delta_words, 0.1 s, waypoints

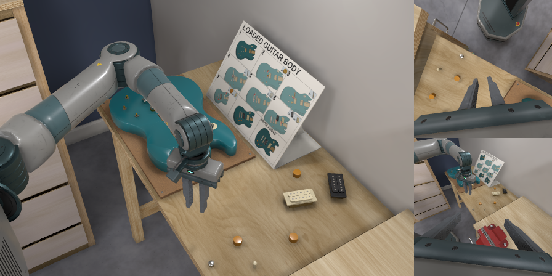R 46 732 373, 11 67 73, 99 3 -17, 128. L -35 983 764, 0 100 0, -92 0 40, 28. Base. Camera 1101, -1 70 72, 100 1 0

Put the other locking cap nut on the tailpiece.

R right 0 tipaway 0 L right 27 down 18 near 78 ccw 4 B499500500
